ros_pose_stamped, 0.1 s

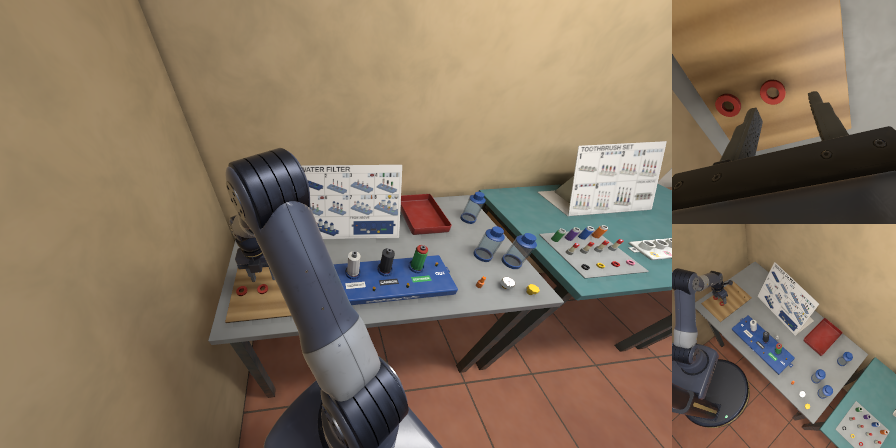R 525 -13 72, -2 0 -100, -54 -84 1, 54. Base. Camera 7 101 731, 58 -47 -67, -63 -78 0
pose: {position: {x: 0.5249, y: -0.0133, z: 0.0717}, orientation: {x: 0.960, y: -0.281, z: -0.007, w: 0.003}}
gripper: {position: 0.0542}
base: {forward: 0.0000, left: 0.0000, turn_left: 0.000}

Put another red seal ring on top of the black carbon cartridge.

pose: {position: {x: 0.5330, y: -0.0007, z: 0.0469}, orientation: {x: 0.960, y: -0.281, z: -0.005, w: 0.000}}
base: {forward: 0.0000, left: -0.0002, turn_left: 0.000}
